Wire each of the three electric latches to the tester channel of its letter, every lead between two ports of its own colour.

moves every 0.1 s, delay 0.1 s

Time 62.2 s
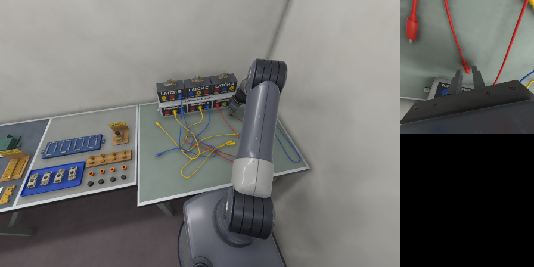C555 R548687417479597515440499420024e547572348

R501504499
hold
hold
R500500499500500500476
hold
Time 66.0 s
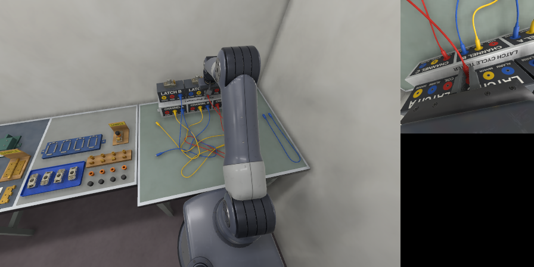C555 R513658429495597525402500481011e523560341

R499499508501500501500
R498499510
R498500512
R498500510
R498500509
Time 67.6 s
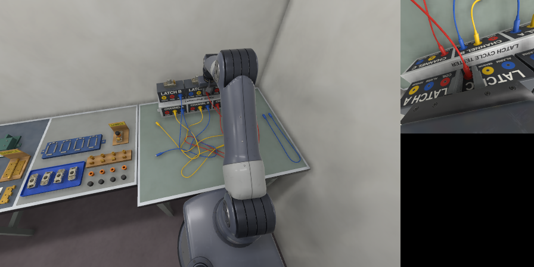C555 R513656429495597525402500481024e524558339

R518489461500519500500
R524496454500528500500
R528504449500536500500
R529509448500539500500
R529512449500539500500
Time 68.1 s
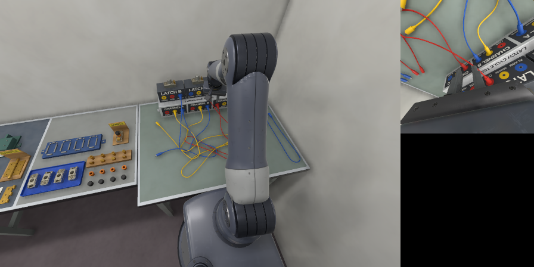C555 R525655406508597525405500530024e526543325

R528518450499539500500
R527524452499538500500
R526529453500536499500
R524530455500534499500
R522530457500533500500
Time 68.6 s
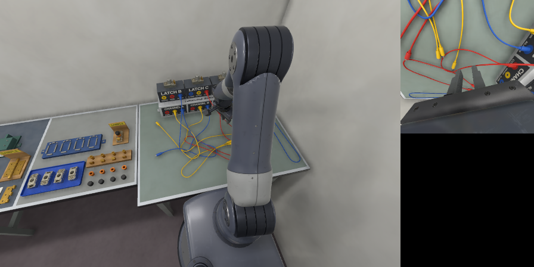C555 R540669377524596512453501588024e529541323

R521528460500531500500
R516520470500523500500
R510513480500514500500
R505506490500507500500
hold
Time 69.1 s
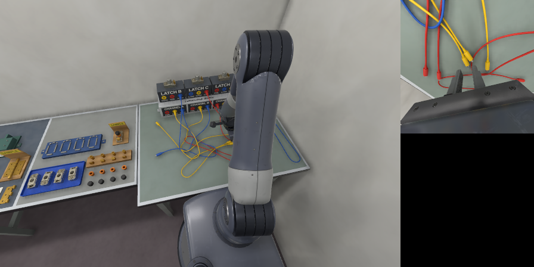C555 R547679363526596503488500599024e531544327

hold
hold
hold
hold
R505503502499497505495
R511507505498494510500
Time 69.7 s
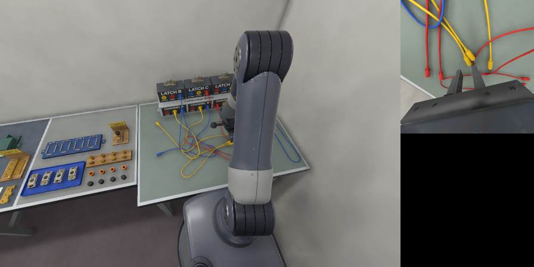C555 R548679363523597503486501599023e533545327

R513512506498493511500
R510517506498494509500
R502516502499496505500
R494512499
R488507496
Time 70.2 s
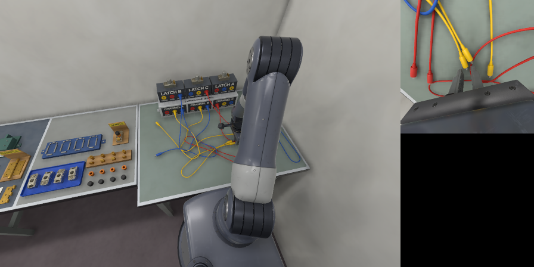C555 R550687365510599501478501597019e540550333

R487503496
R491501497
R496500498
R498500499
hold
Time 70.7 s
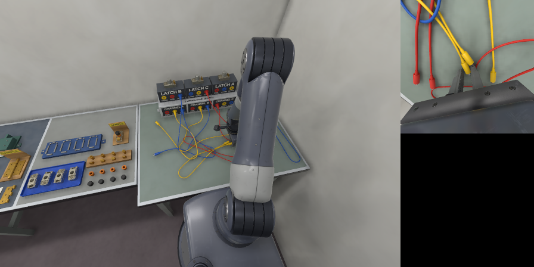C555 R546688364511599502478501597019e537550333

hold
R501500499500500501481
hold
hold
hold
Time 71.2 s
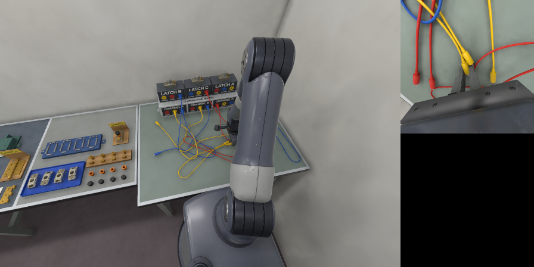C555 R546688364510600502478500597011e537550333

hold
hold
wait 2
R499500499
hold
hold
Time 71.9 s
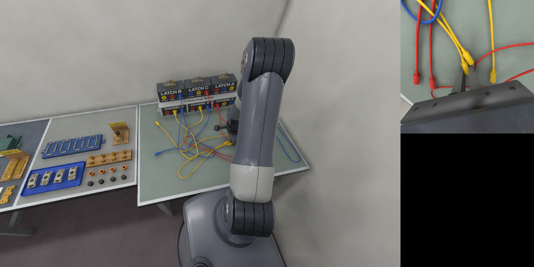C555 R546688364510600502478501597011e537550333

hold
hold
R501500496
R502500492
R503500490
R502500491
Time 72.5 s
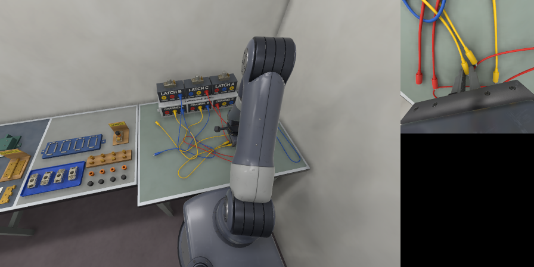C555 R547688361510600502478500597011e538550332

R501500494
hold
R501500499
hold
hold
R499500499500500496510
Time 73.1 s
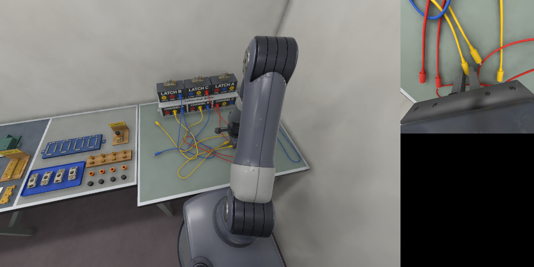C555 R547688360510599502478501598011e538549332

R497499499501500493508
R495500499502500492500
R496501499502500494500
R498502499501500497500
R500502499
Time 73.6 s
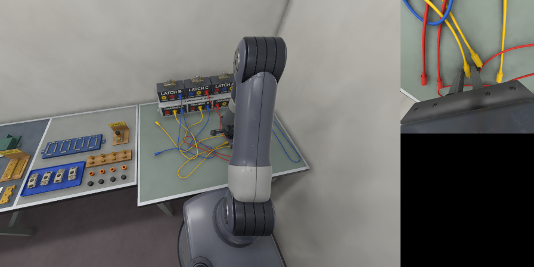C555 R545688360521598504478501598019e532550333

hold
hold
R501502499500500500481
hold
hold
hold
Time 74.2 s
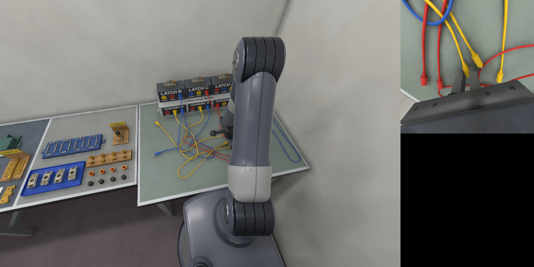C555 R545688360521598504478501597011e532550333

hold
hold
R500496500
R500489501
R500480506500495500500
R500475513500489500500
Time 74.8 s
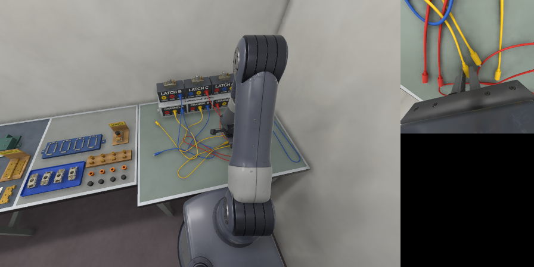C555 R545682362521598505472501596011e532547330

R500479525499479500500
R500485536499470500500
R500489542500466500500
R499491544500463500500
R499495544500462501500
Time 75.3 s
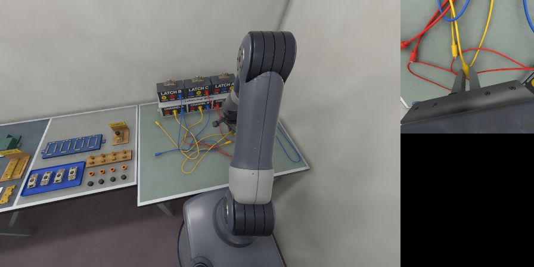C555 R545676380515598513428502569011e534546329

R499497545501462501500
R499500544501462500500
R498502544500462500500
R498503543500464500500
R498504540501468500500
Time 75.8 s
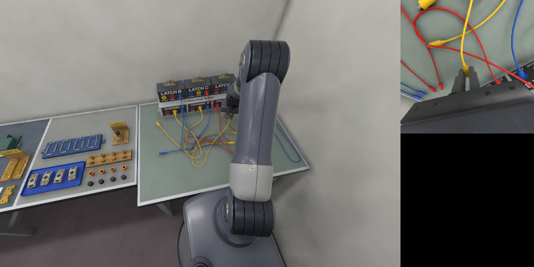C555 R544676405502598519400501506011e538555338

R496506537501476500500
R496507530501485500500
R496506521
R498504512500498500500
R499501505
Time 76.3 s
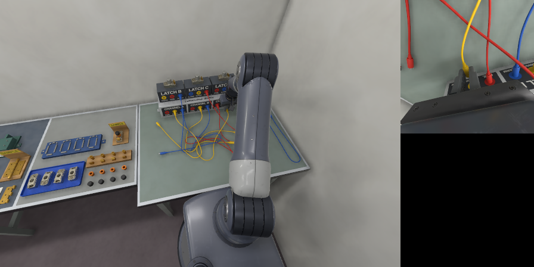C555 R543680420496598519402500480011e538566346

hold
hold
hold
hold
R499499503
R498498507501500501500
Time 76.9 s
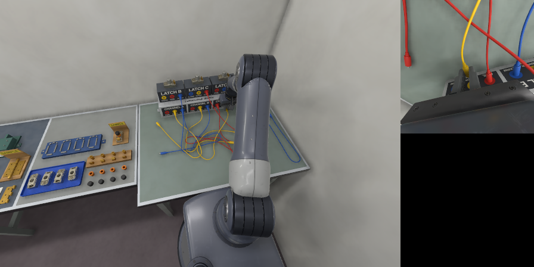C555 R542680421496598520402500480011e538567346

R498498509
R498497511
R498498511
R498499510
R498499509
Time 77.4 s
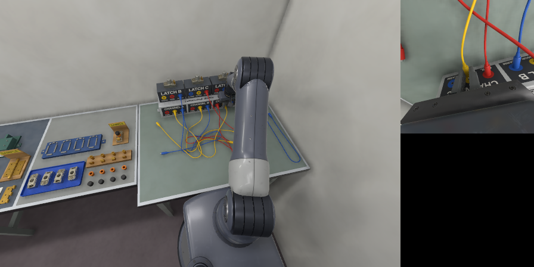C555 R541679427496598520402500480011e538570348

R498500509
R498500510
R498500509
R499500507
hold
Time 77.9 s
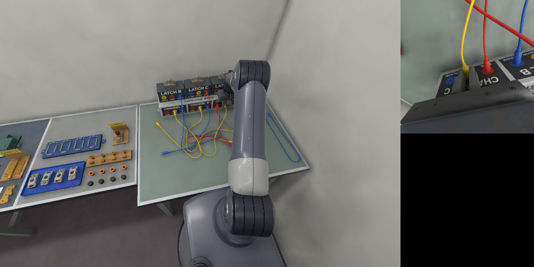C555 R541679429496598519402499480011e537572350

hold
R499500503
R500500500502500500513
hold
hold
hold
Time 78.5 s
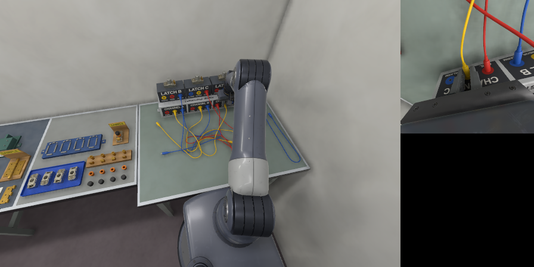C555 R541679429496598520402500480023e537571349

R499499498
R500494493
R503489486500503500500
R505485476500510500500
R507486467501518500500
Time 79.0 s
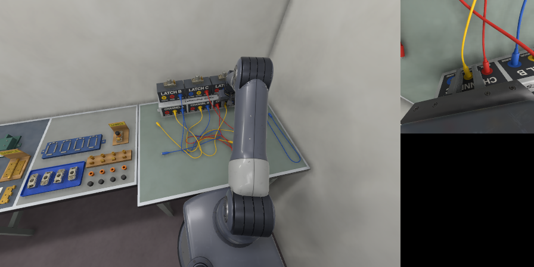C555 R542676423497598520401500487024e537565345

R507491461501528500500
R507498459500536500500
R506501459500539500500
R507501458501540499500
R507501457501541499500
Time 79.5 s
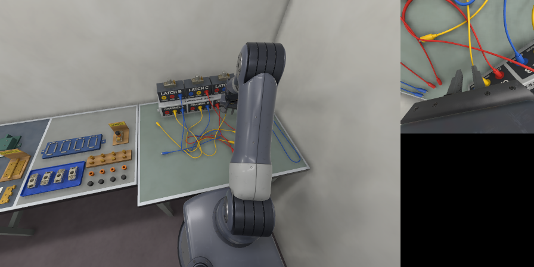C555 R545674403510598520410500543024e535552335

R506502458500541500500
R506502458500541500500
R506501457500541499500
R506502456500541499500
R505502457500540499500
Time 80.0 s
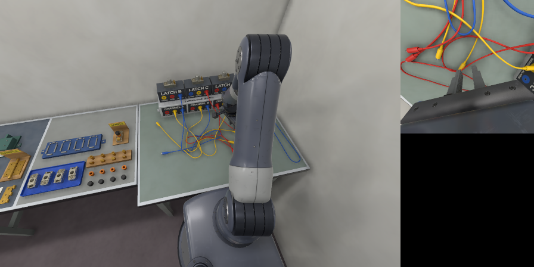C555 R548675378524597506472501596024e533546329

R505502456500541499500
R504501458500540499500
R504501458500539499500
R503502462500536499500
R502501471499527500500
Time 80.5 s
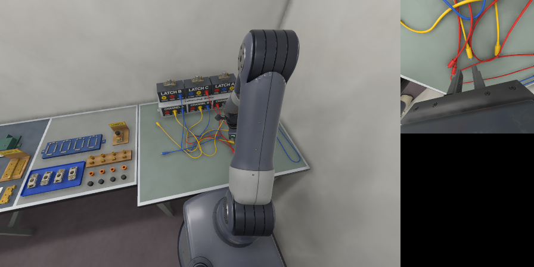C555 R550676355523596488545500589024e534543325

R502501481499517500500
R501500491500509500500
hold
hold
hold
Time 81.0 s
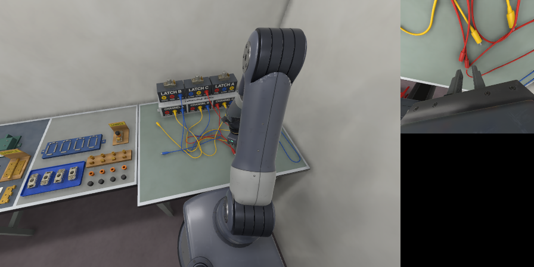C555 R550676350521596484559501581024e535542324

hold
R499503495500508500500
R497506490501517501500
R496510486502527502500
R495513484503533502500
R495516485502530501500
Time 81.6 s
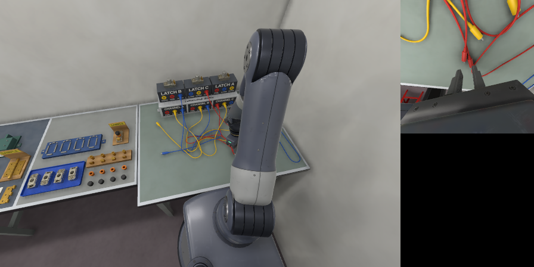C555 R549680345514597480581500559024e537544326

R497517489502521501500
R499516496501511501500
R501513503
R502508508
R502503510500500500500
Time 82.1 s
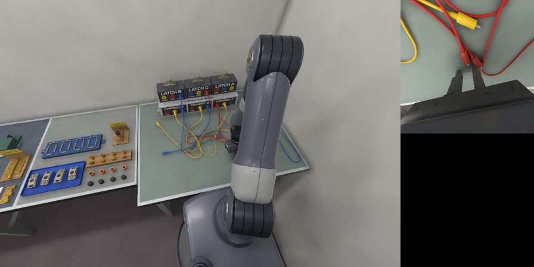C555 R548688343507598479594500535024e540549332

R499500511
R496499511
R494500509
R494500508
R496501506
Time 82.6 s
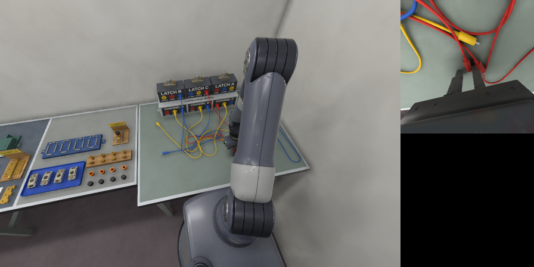C555 R546688349507597479594500535024e538551334

R498501503501500500476
R500501501
hold
hold
R501501500
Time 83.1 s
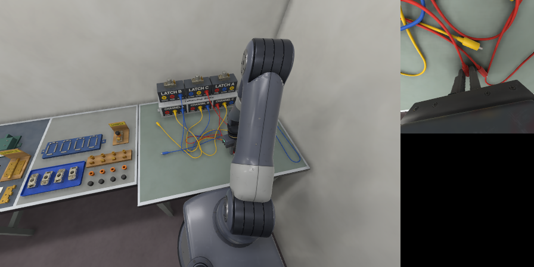C555 R545688350507598479594500535011e538551334

hold
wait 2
R501494500
R500487500500499500500
R494480502500494500500
R486477506500486500500
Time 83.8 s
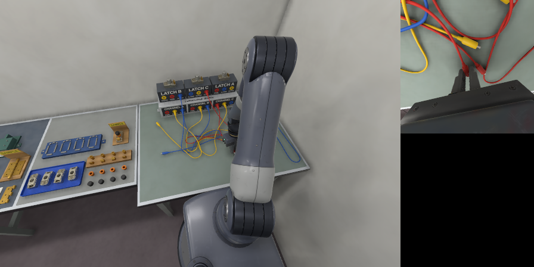C555 R544683351508598480592500538011e536548330

R476481511499475500500
R468488515499467499500
R463492517499462499500
R461494519499460500500
R461495519499460500500
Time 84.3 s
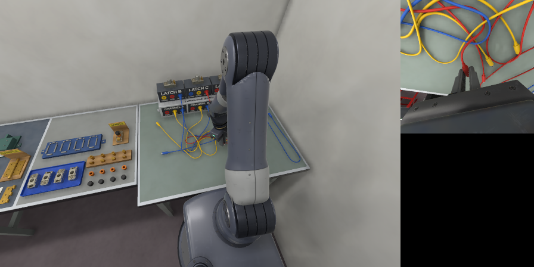C555 R527677359520597487552500585011e522545327

R460495520500459499500
R460494519500460499500
R460494519500460500500
R459495520500459500500
R459495520501459499500
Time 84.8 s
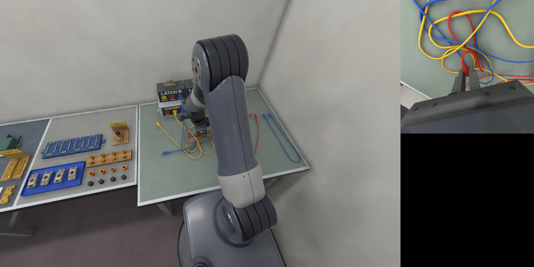C555 R502674372525597507469501595011e508547325

R459494520501460499500
R458494520501459500500
R458494519501459500500
R457494519501459500500
R457494519501460500500
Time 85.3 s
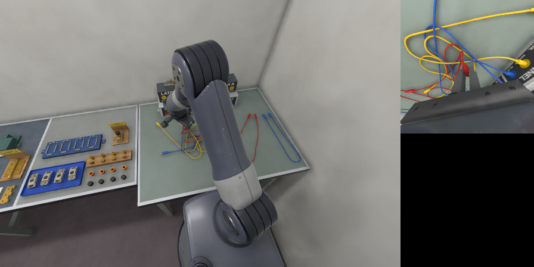C555 R479671384513596524411501546011e500549323

R457495519501460500500
R458495519501460500500
R462498518501464500500
R470504519501473501500
R479512521501483501500
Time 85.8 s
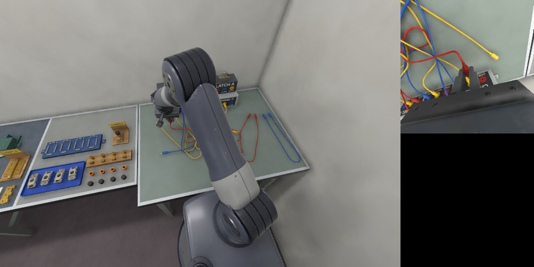C555 R459671395496596529401501484011e494555326

R488517522500492501500
R494519521
R498516516
R499510509501500500500
R500504503
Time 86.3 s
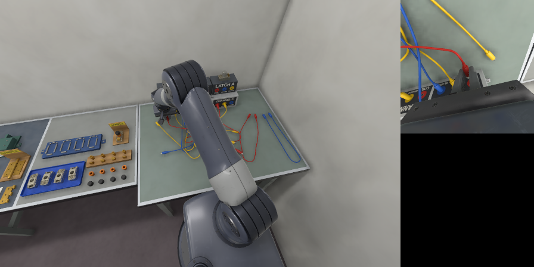C555 R456680403495596528402500480011e491565334

hold
hold
hold
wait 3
R502498500
hold
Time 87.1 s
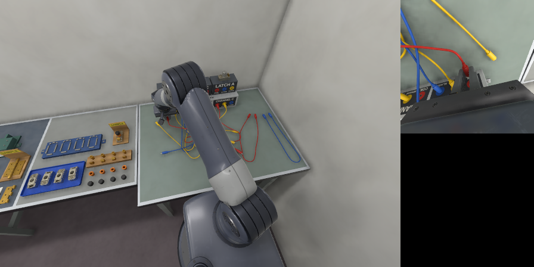C555 R456680404495596529402501480011e491566334

hold
hold
R500498503
R499497507
R499498510
